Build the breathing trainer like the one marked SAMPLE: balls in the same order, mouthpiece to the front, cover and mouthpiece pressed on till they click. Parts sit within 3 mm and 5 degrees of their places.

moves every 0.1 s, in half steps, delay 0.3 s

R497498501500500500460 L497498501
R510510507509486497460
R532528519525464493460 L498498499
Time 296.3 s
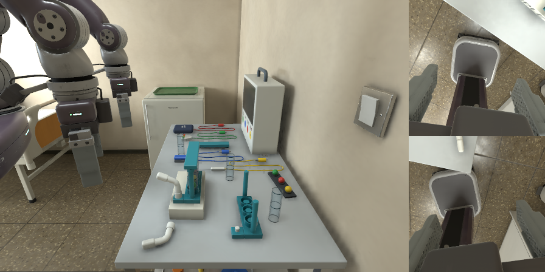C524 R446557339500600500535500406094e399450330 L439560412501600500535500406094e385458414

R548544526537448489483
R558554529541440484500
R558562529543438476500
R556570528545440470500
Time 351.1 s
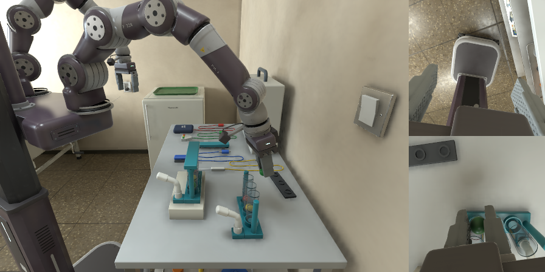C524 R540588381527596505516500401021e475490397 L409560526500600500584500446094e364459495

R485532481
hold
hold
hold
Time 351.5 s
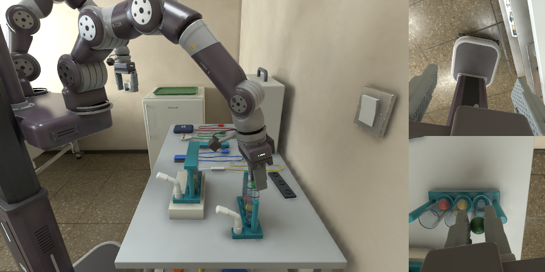C524 R532589367521598504516500401021e471489389 L409560526501600500584500446094e364459495

hold
hold
R500500500
hold
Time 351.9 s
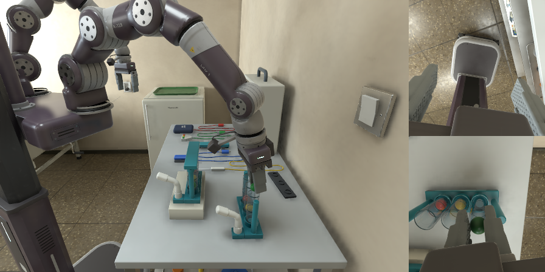C524 R532590367521598503515500401021e472490389 L409560526501600500584500446094e364458495

hold
hold
R496508499
R494516500500500500511
R496512501
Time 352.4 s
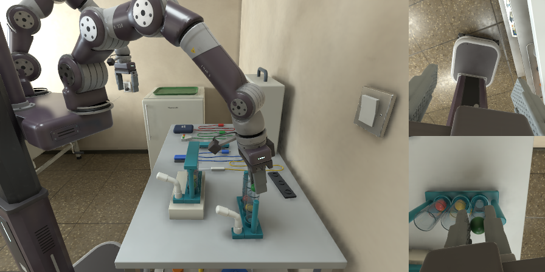C524 R533590367521598503515500401021e472490389 L409560526501600500584500446094e364459495

hold
hold
hold
hold
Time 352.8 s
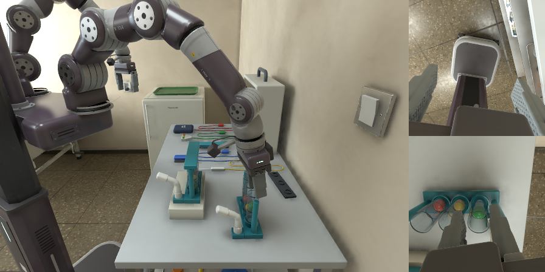C524 R532593367521598503515500401032e472492388 L409560526501600500584500446094e364459495

R498478499
R498460499
R496458501499500502500
R492468512501502504522
R483484553500504506500
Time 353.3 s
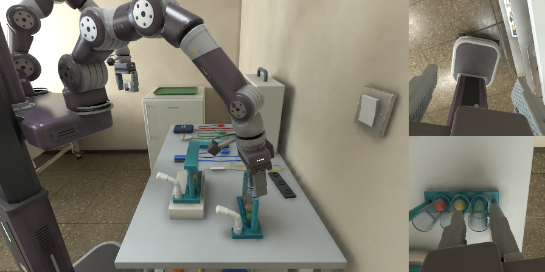C524 R532590367521598503515500401032e472491388 L409560526500600500584500446094e364459495

R473500596500506506500
R467512617500506506500
R465520621500504506500
R465524621501504504500
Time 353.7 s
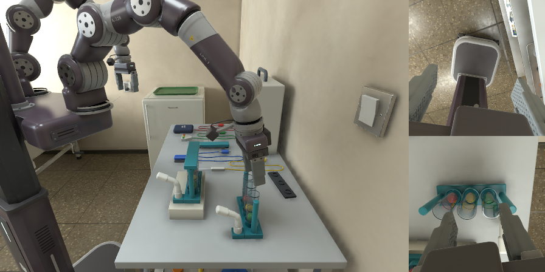C524 R530585375518598502513500401054e470485392 L409560526500600500584500446094e364459495

R466526619503504505500
R466526619503504505500
R465526621500504506500
R465524621500504506500
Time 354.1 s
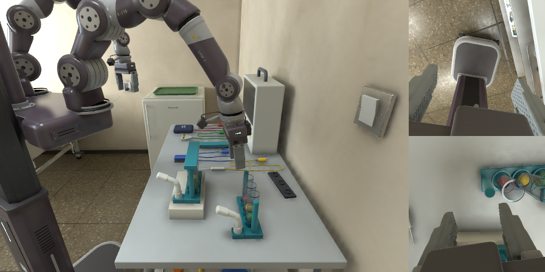C524 R523590401514599501509500400054e470480406 L409560526500600500584500446094e364459495

R465526621503504505500
R466526619503506505500
R466526619501504504500
R466526619501504504500
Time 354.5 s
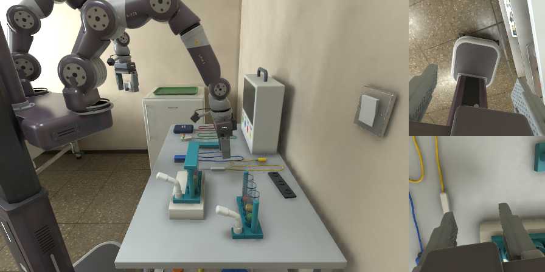C524 R516596427510600500506500400054e471481422 L409560526500600500584500446094e364459495

R466526619503504505500
R466528619503504505500
R466528619503506505500
R467526622501506504500
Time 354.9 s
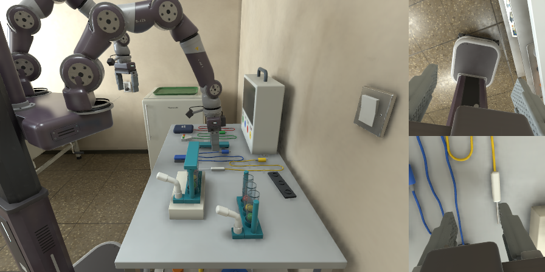C524 R509602453506600500502500400054e471485438 L409560526500600500584500446094e364458494

R469524618501504504500
R470524606503504505500
R474520586503502505500
R484510550
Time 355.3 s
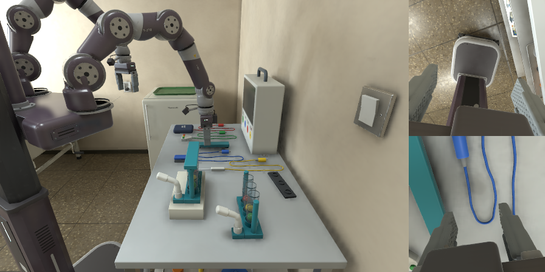C524 R502608479503600499498499400054e468492455 L409560526501600500584500446094e364458494

R495502517502500501500
R499498502
hold
R503500499
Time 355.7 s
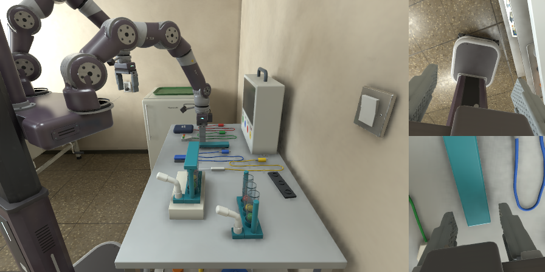C524 R498611494500600499497499400054e465499466 L409560526501600500584500446094e364458494

R523510499
R544522499
R553534498
R550540495501498498500
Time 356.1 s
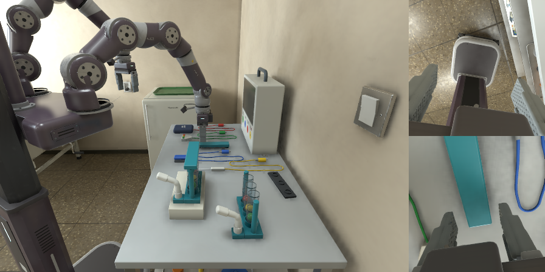C524 R499612494500600500497500400054e466500466 L409560526501600500584500446094e364458494

R530534497
R509522499
R498508499
hold
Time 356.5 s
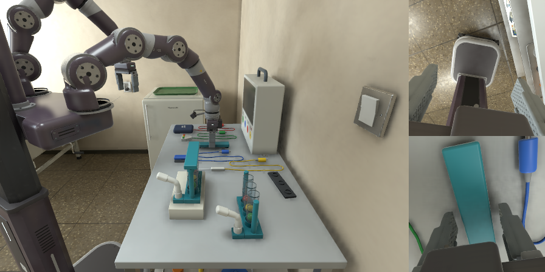C524 R510620494500600500497500400054e471511465 L409560526501600500584500446094e364458494

hold
R498500499500500500460
R498500499500500500460
R498498499500500500460
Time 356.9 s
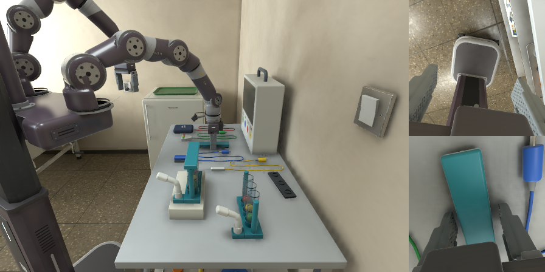C524 R510622494500600500497500400054e472514465 L409560526501600500584500446094e364458494

R498496499500500500490
R498498499500500500490
R496498499501500498490
hold
hold
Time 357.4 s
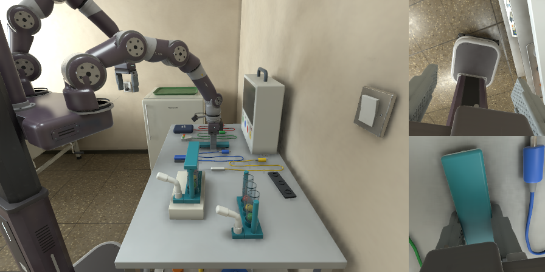C524 R510622494500600500497500400035e472514465 L409560526501600500584500446094e364458494

R498498499
hold
hold
R498464499500510500500
R499426497500520500500
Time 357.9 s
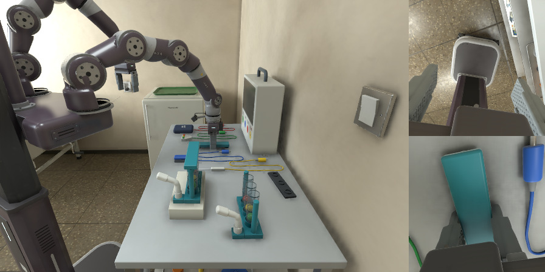C524 R510622494500600500497500400035e472514465 L409560526501600500584500446094e364458494

R504400482500530500500
R509392459500540500500
R520412424499544502500
R532440395499542502500
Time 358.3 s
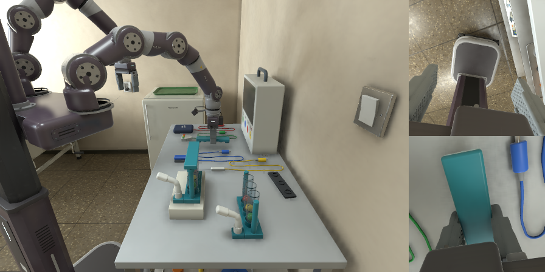C524 R511612493501600500487501401035e471508464 L409560526500600500584500446094e364458494

R536462379499538502500
R536472375497536501500
R532478374498536499500
R524478371498536499500
